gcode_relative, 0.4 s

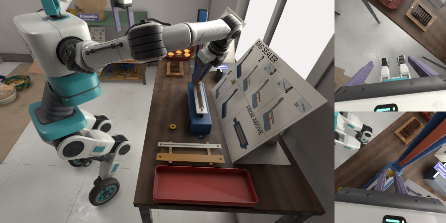R 446 -457 102, 3 40 -92, 100 -10 -1, 25. L 373 6 210, 0 0 -100, 0 -100 0, 128. Base. Camera -115 -870 504, 51 55 -66, 74 -67 1

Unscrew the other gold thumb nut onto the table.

T1 G91 G1 X1.8 Y0.4 Z0.1 A0.5 B0.0 C33.9 S15.8
